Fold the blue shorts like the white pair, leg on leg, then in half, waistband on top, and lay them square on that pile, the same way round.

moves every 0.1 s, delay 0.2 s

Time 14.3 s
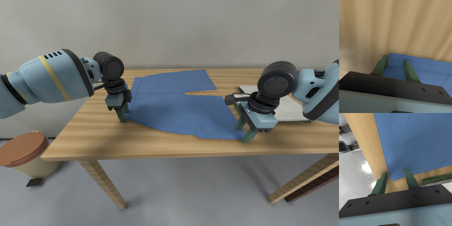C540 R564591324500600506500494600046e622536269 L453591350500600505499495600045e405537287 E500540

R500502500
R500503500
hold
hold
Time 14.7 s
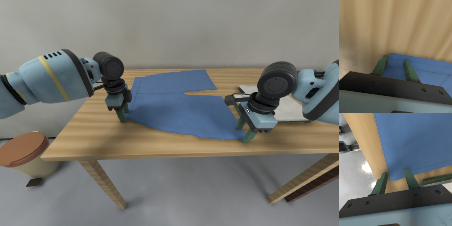C540 R564591324500600506500494600046e622537269 L453591350500600506499494600045e405537287 E500540

hold
R501500500500500500496 L500502500499501500497
hold
hold
L500502499500500500497
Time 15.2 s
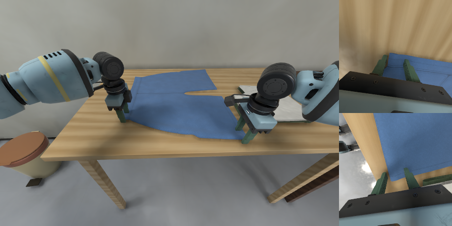C540 R564592324500600506500494600044e622537269 L453591350500600506499494600043e405537287 E500540

hold
hold
hold
R499500501500500500496 L500502499499500501497
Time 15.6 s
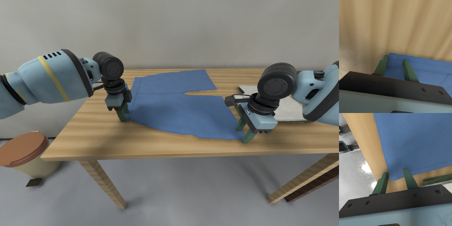C540 R564592324500600506500494600042e622537269 L453591350500600506500494600040e405537287 E500540

hold
R500500500
L500502499499500500500
R500500500500500500494 L500502499499500500495
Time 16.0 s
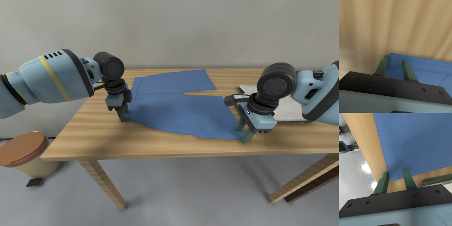C540 R564592324500600506500494600038e622537269 L453591350500600506499494600037e405537287 E500540

hold
hold
hold
R500500500500500500497 L500502499499500500496
hold
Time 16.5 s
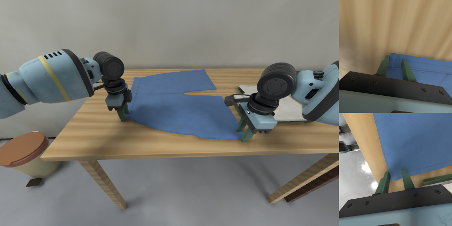C540 R564592324500600506500494600032e622537269 L453591350500600506499494600033e405537287 E500540

hold
hold
R500500500500500500496 L500502499499500500495
hold
hold
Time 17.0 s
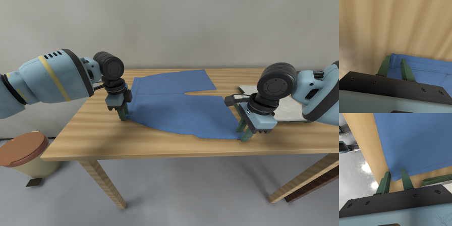C540 R564592324500600506500494600025e622537269 L453591350500600506499494600026e405537287 E500540

hold
R500501500500500500496 L500502499500500500495
hold
hold
hold
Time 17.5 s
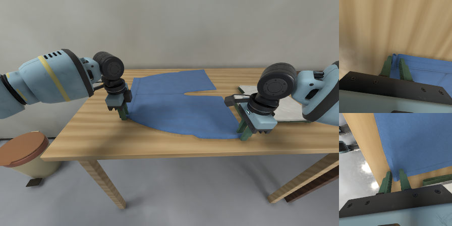C540 R564592324500600506500494600021e622537269 L453591350500600506499494600021e405537287 E500540

R500500501500500500496 L499502500499500501496
hold
R500500500
hold
R500500500500500500495 L499503499499501500495
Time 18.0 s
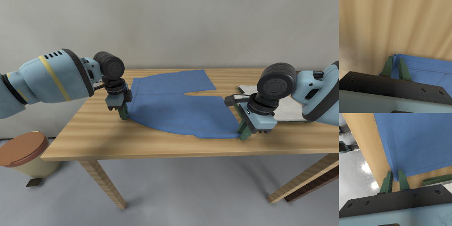C540 R564592324500600506500494600017e622537269 L453591350500600506499494600018e405537287 E500540

hold
hold
hold
R500500500500500500494 L499503499499500500493
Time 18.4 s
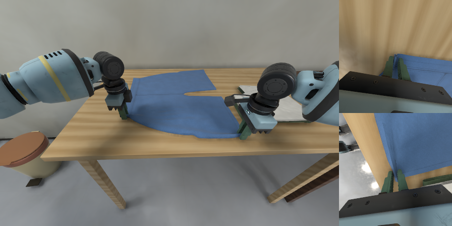C540 R564592324500600506500494600012e622537269 L453591350500600506500494600014e405537287 E500540

R500500500500500500494 L499503499499500500493
hold
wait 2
R500503500499500500490
hold
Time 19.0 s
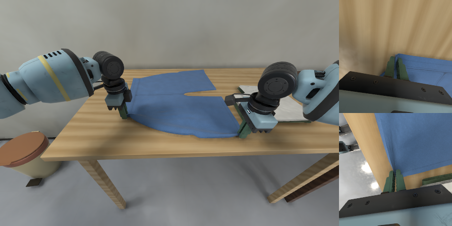C540 R564591324500600506500494600006e622537269 L453590350501600506500494600008e405537287 E500540

hold
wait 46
R500498498 L499500498
R500492497 L499495497
R500487495 L499493495
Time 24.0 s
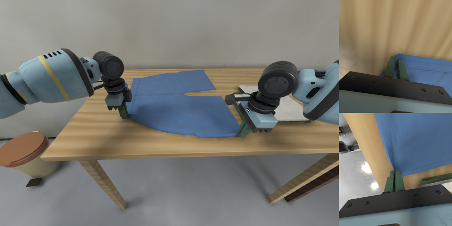C540 R564591324499600506500494600002e622537269 L453590350501600506500494600008e405537287 E500540

R499484494 L498491494
R499483493 L497490492
R498483492e501490497 L498490491e496497499
R498483490e501489496 L498489490e492493495
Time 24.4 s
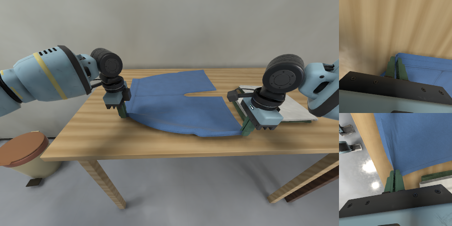C540 R564586322500600505500495600002e622535268 L453587348500600505500495600006e404536286 E500540

R498482489 L497489489
R497483488 L496489488
R497483489 L497489487
R498485489 L497490488
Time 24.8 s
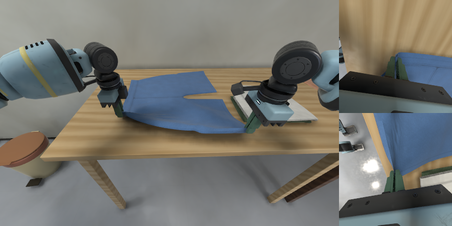C540 R563578318500600506500494600002e623531267 L452583344500600505500495600006e400533284 E500540

R498487490 L498492489
R499493494 L499496493500499500490
hold
hold
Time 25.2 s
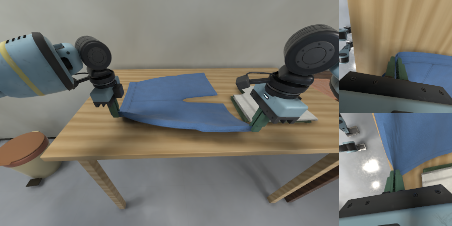C540 R562572314500600506500494600002e624528265 L451579339500600505500495600006e396531282 E500540

hold
L499500500
hold
hold
hold
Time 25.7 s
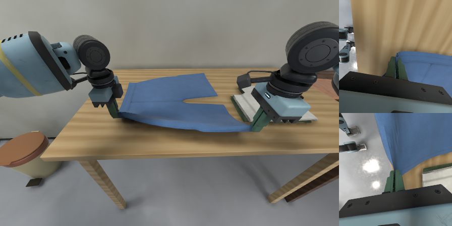C540 R562571313500600505500495600002e624528265 L450578338500600505499495600005e396531282 E500540

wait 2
R500497498 L499498497
R499495495 L499497495
R499493494 L499496493
R499493493 L498496492
R498493492 L498495492
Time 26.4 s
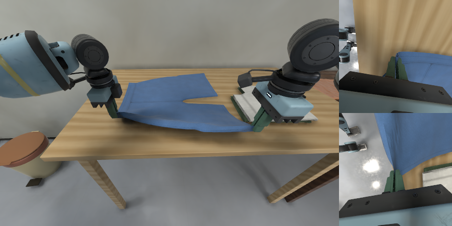C540 R561570312500600505500495600002e624528265 L450578337500600505499495600005e395531281 E500540

R498492491 L498495491
R498492491 L497495489
R498492490 L497495488
R498492489e500498499 L498495488e494494494
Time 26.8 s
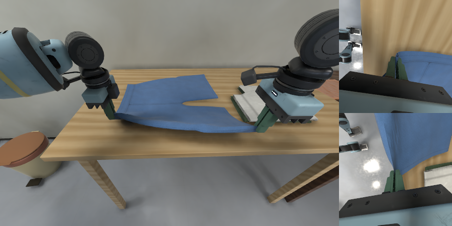C540 R560566308500600506500494600002e624527264 L449576333500600505499495600005e393530279 E500540

R498492489e501493496 L497495488
R498493488 L497495487
R497493487 L497496486
R497493487 L497495485
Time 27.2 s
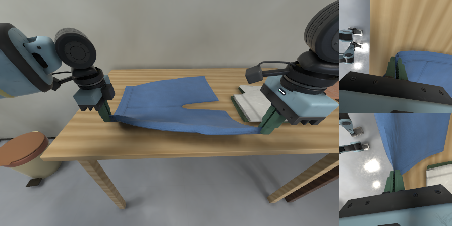C540 R559563304500600506500494600002e625524263 L448573327500600505499495600005e389528277 E500540

R497493486 L497496485
R497494486 L497496485
R497495485 L496497485
R497496485 L497497484
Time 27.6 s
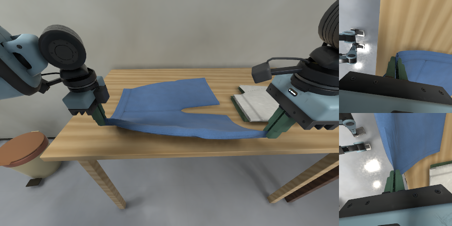C540 R558560298499600506500494600002e626523261 L447572322500600505499495600005e386528274 E500540

R497496485 L497497484
R497496485 L497497484
R498497485 L496498484e492495491
R498498485 L497499485e493496492
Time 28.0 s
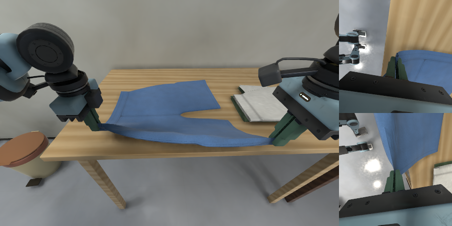C540 R557558291500600506500494600002e626522260 L446570314500600505499495600005e382528271 E500540

R497498485 L497499485
R497498485e502494495 L497499485
R498498486 L497499486
R498499487 L497499487
